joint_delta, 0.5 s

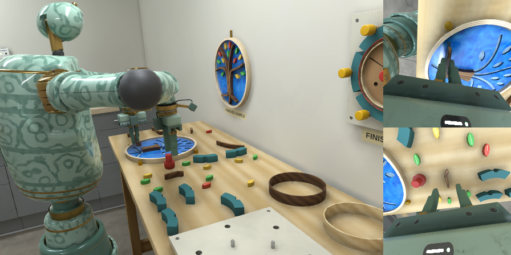R joints 104 62 -101 133 -123 102 35, 363 -247 99, 0 -1 -100, 7 -100 1, 42. L joints 88 31 -96 135 110 -107 50, 304 89 52, 1 -1 -100, 100 3 1, 8. Torso joints 325. Base. Camera 113 -1134 416, 33 91 -26, 93 -36 -8

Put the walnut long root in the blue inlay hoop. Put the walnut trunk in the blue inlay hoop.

L484505488501479502503492 B500500500
